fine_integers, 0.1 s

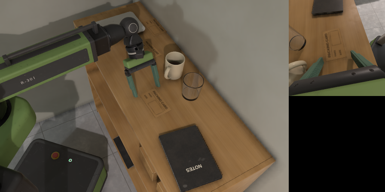R 393 -448 22, -34 -38 -86, -74 67 0, 95. Camera -230 -634 859, 56 18 -81, 30 -95 1
39319,-44778,2247,10725,-24123,2909,9500

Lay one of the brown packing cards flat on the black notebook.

39320,-44783,2265,10722,-24128,2909,9500
